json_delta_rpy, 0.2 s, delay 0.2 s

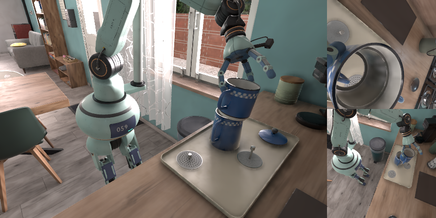R 576 155 270, 57 -32 -76, 3 -91 41, 122, tips 0 -59 149, 71 41 147, -55 37 148. Base. Camera 788 -374 463, -65 59 -47, 67 74 1

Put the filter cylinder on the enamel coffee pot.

{"arm": {"position": {"x": -8.8, "y": 11.1, "z": -4.3}, "rotation": {"roll": -0.7, "pitch": -0.2, "yaw": 1.6}, "grip": 0.75}}
